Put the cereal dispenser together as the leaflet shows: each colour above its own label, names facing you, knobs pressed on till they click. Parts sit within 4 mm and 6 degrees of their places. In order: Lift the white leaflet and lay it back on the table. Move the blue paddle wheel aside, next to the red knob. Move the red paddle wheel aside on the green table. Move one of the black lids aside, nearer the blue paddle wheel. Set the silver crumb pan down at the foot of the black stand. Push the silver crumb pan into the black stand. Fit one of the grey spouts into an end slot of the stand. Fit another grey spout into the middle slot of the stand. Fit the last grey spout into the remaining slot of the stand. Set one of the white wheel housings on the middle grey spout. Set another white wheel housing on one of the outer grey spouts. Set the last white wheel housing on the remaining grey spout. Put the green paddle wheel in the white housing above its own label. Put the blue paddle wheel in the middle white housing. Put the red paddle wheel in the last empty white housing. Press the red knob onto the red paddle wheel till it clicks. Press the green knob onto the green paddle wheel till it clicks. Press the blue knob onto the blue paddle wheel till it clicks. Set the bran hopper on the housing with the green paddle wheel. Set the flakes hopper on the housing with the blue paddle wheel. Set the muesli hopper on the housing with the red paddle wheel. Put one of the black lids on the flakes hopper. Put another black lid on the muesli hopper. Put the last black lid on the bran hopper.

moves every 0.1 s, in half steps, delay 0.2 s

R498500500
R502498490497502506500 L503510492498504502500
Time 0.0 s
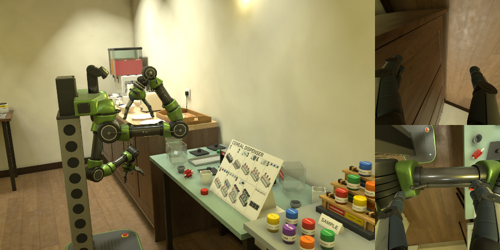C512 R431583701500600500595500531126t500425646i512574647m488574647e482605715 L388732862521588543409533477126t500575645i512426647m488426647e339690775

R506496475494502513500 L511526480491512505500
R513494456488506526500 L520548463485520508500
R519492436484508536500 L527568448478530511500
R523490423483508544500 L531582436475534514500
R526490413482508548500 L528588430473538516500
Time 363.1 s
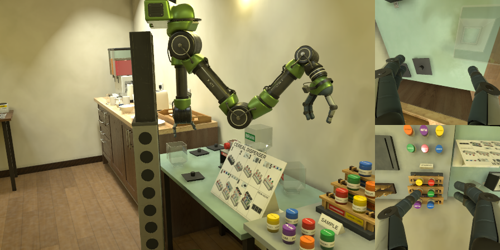C512 R622566567500600501448499585064t500459645i512540646m488540646e553568602 L483632799518598506406519472125t500571646i512430647m488430646e489588717

L448514419488492533500
L469528449
L483534475
L492528490498498506500
L497518498
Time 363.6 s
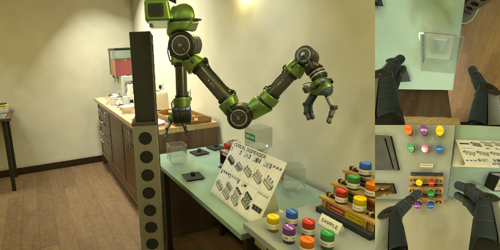C512 R622566567500600501448499585064t500459645i512540646m488540646e553568602 L475635786501600500405501468125t500571646i512430647m488430646e488585706

L498508499499500502500
hold
hold
hold
L499518502
L499538502
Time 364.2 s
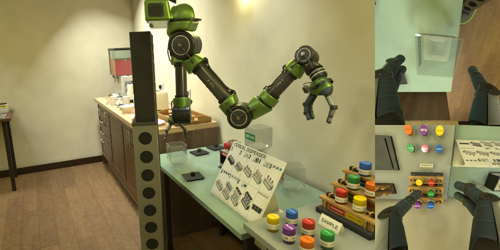C512 R622566567500600501448499585064t500459645i512540646m488540646e553568602 L475637785500600500405500467125t500571646i512430647m488430646e488585706

L500558500
L502568501
L500566500
L500558500t500496500i500504500m500504500
L499542502t500495500i500505500m500505500
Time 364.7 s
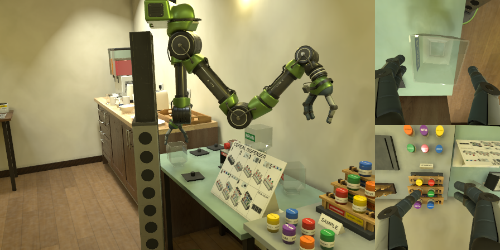C512 R622566567500600501448499585064t500459645i512540646m488540646e553568602 L475647785500600500405500467125t500571646i512430647m488430646e488585706

L499528502t500495500m500505500
Lt500496500i500504500m500505500
Lt500499500i500504500m500505500
Lt500501500i500504500m500505500
Li500504500m500505500
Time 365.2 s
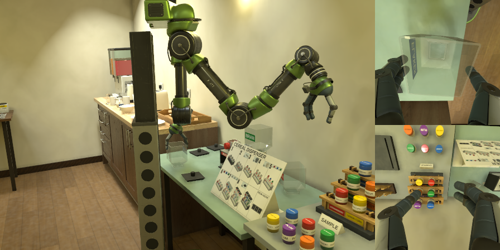C512 R622566567500600501448499585064t500459645i512540646m488540646e553568602 L475652786500600500405500467111t500566646i512437647m488437647e488585706

Li500504500m500499500
Lt500496501i500501500m500502500
Lt500487502i500507501m500508501
Lt500478503i500513502m500516502
L497486501498502499500t500477503i500517502m500518502
L501462503498504499500t500479502i500520502m500521502
L507442507494512498500m500522501
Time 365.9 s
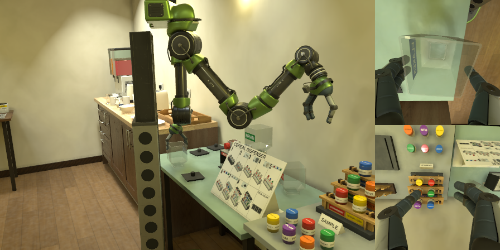C512 R622566567500600501448499585064t500459645i512540646m488540646e553568602 L475652786500600500405500467106t500562646i512439647m488439646e488585706

L516434515489524498500
L528438523485538497500
L535448530482544498500
L543456533481548497500
L547462535481550497500
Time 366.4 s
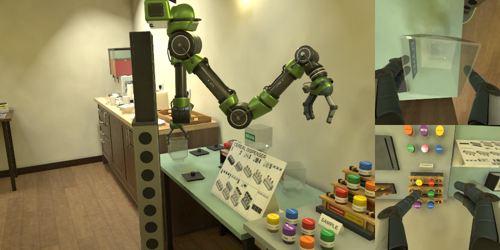C512 R622566567500600501448499585064t500459645i512540646m488540646e553568602 L478642788500600494402499480105t500562646i512439647m488439646e487586710

L549464534482550495500
L554466535483550496500
L558468532484550495500
L559468531486550496500
L561468527486550496500
